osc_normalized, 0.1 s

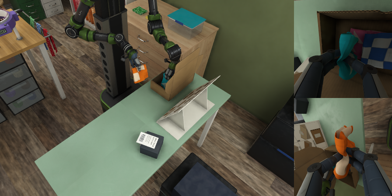R 376 -158 189, 56 3 -83, -82 12 -56, 0, tips 0 -8 143, 12 9 145, -12 7 145. L 535 -4 110, 2 -37 -93, -3 93 -37, 0, tips 0 6 143, 12 -8 145, -12 -8 145. Base. Camera 1198 -904 1204, -45 46 -77, 70 72 2

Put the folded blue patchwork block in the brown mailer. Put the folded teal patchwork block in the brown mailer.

[0.000, 0.000, 0.000, 0.000, 0.000, 0.000, 1.00, 0.000, 0.000, 0.000, 0.000, 0.000, 0.000, 0.000, 0.000, 0.000, 0.001, 0.034, -0.030, 0.000, 0.000, 0.000, 1.00, 0.000, 0.000, 0.000, 0.000, 0.000, 0.000, 0.000, 0.000, 0.000, 0.000, 0.000, 0.000]
